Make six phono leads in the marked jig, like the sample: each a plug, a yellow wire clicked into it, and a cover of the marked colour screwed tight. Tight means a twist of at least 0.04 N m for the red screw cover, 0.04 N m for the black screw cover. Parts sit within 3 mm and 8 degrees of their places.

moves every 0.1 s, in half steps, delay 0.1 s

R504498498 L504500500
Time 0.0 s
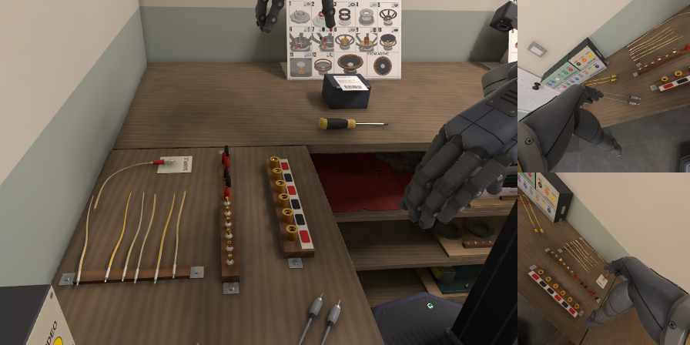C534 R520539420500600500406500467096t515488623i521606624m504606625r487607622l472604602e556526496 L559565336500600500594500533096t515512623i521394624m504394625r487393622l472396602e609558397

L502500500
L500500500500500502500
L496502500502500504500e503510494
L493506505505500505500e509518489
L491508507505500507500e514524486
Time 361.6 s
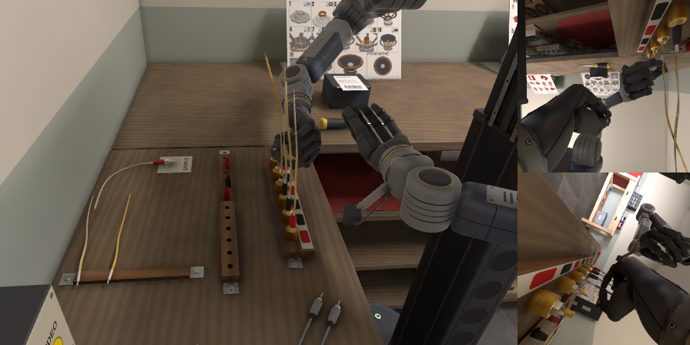C534 R516602408438531428576502435000t518537607i520551608m507544567r490541559l478540554e567552518 L545575407454454576461434436000t515459623i522449626m504450625r488449622l473447609e628578316

R503504496484500514500e530532484
R502506498
R500508500
R500508500
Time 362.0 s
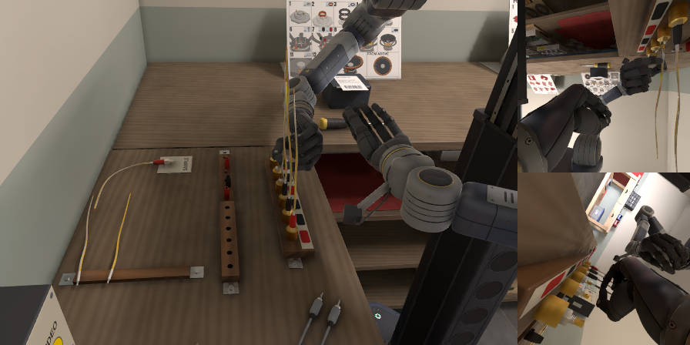C534 R516602407435518426576501435000t518537607i520551608m507544567r490541559l478540554e573559515 L545575407454454576461434436000t515459623i522449626m504450625r488449622l473447609e628578316

hold
hold
hold
R500500498
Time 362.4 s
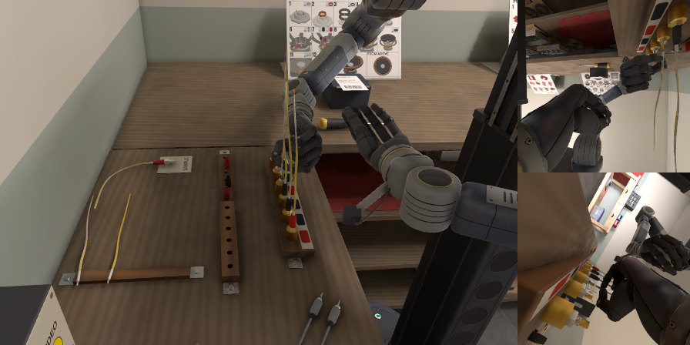C534 R516604407435518426576501435000t518537607i520551608m507544567r490541559l478540554e573559515 L545575407454454576461434436000t515459623i522449626m504450625r488449622l473447609e628578316

hold
hold
hold
hold
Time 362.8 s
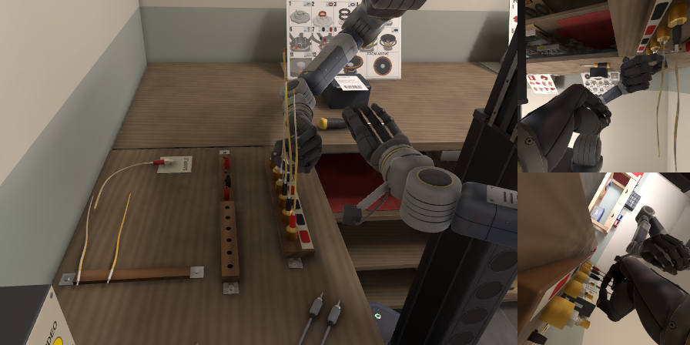C534 R516604407435518426576501435000t518537607i520551608m507544567r490541559l478540554e573560515 L545575407454454576461434436000t515459623i522449626m504450625r488449622l473447609e628578316

hold
hold
hold
hold
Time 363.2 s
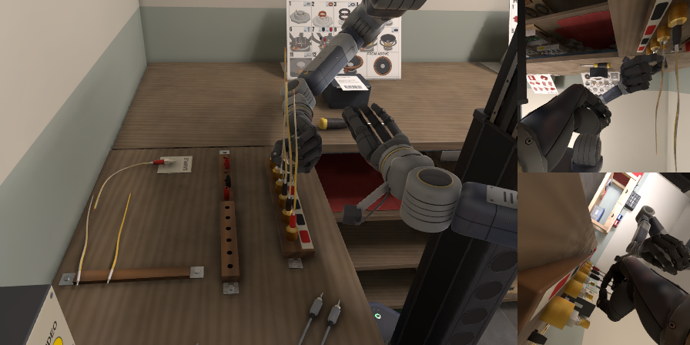C534 R516604407435518426576501435000t518537607i520551608m507544567r490541559l478540554e573560515 L545575407454454576461434436000t515459623i522449626m504450625r488449622l473447609e628578316

hold
hold
R502500500t501506497i500495497m500500501r500500501l501500501
R502502500t502509495i501492495m500500499r499500500l501500500
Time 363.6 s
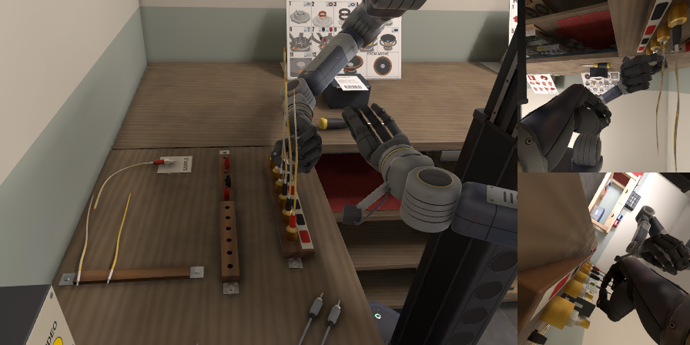C534 R516604407435518426576501435000t518537607i520551608m507544568r490541560l478540554e573560515 L545575407454454576461434436000t515459623i522449626m504450625r488449622l473447609e628578316

R502504500t502512493i502490493m500500498r499501498l500501498
R502506500m500500497
R502510500m500500497r500501497l500501498e492498501
R502510498r500501498l500501498e486496504
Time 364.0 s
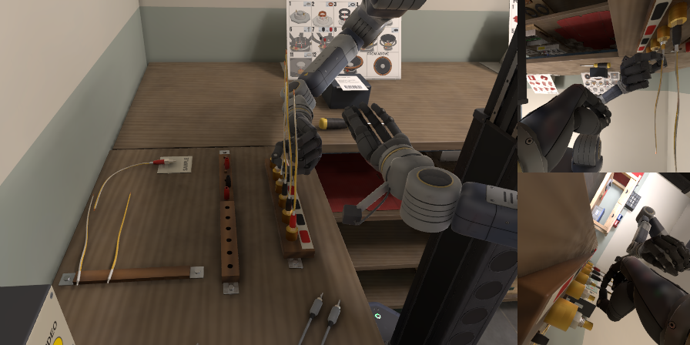C534 R516605407435518426576501435000t518537606i520551608m507544565r490542558l478541553e573560515 L545575407454454576461434436000t515459623i522449626m504450625r488449622l473447609e628578316

R500510500t503514492i502488491m500501498e486496504
R500510500t504516490i503486489e488496503
Rt504518488i503484487
Rt504520487i504482486
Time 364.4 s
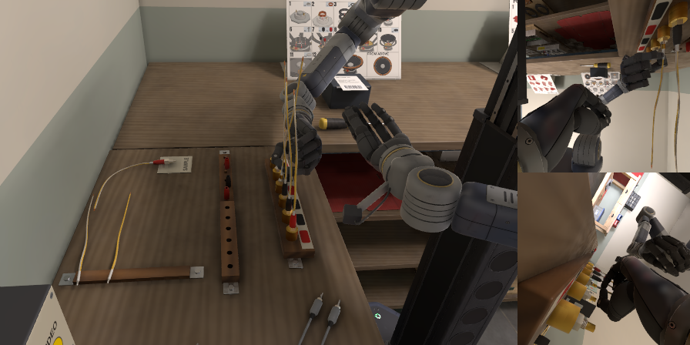C534 R516605407435518426576501435000t517538606i519551608m507545563r490543556l478542551e571559515 L545575407454454576461434436000t515459623i522449626m504450625r488449622l473447609e628578316

Rt505522485i505480484
Rt505523484i505479483
hold
Ri505480482
